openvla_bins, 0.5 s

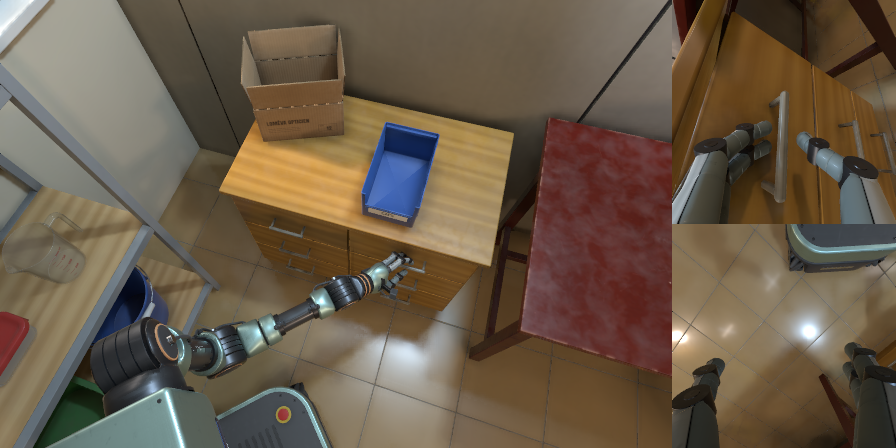R 244 625 895, 4 43 90, -45 -80 40, 126, tips 0 -75 146, 12 74 147, -12 74 147. L 197 123 1167, 78 -23 58, -14 84 53, 26, tips 0 22 146, 12 -21 147, -12 -21 147. Camera 1625, -4 -43 -90

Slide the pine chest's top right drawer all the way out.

128 128 128 128 128 128 255 128 128 128 128 128 128 128 128 128 129 128 129 128 128 128 33 128 123 128 128 131 128 128 131 128
